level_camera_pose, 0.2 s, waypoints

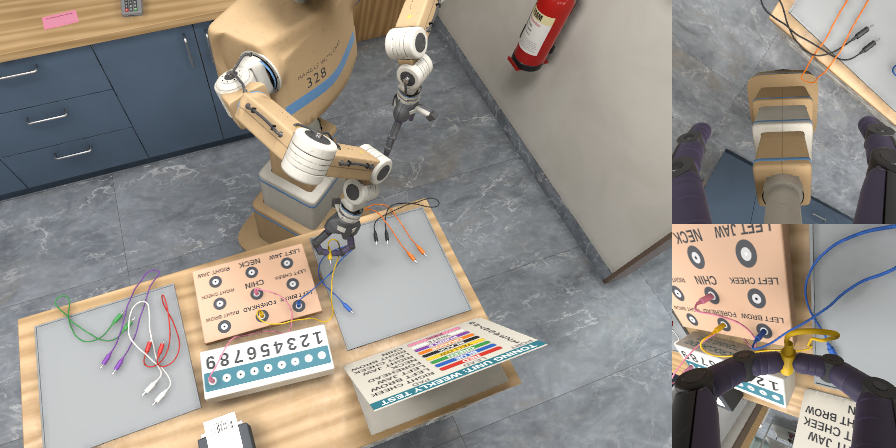R 18 1162 536, -32 88 -34, 92 38 12, 6, tips 0 -8 129, 0 14 130. L 215 1044 860, 0 100 0, -52 0 -86, 126, tips 0 75 146, 0 -74 147. Base. Camera 1310, 3 88 48, 100 -3 0
R505790384468588466592538512006t500500500i500500500 L554761465500600500448500414126t500500500i500500500 B500500500

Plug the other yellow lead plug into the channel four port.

R501785376462586465574551544000t500513491i500479487
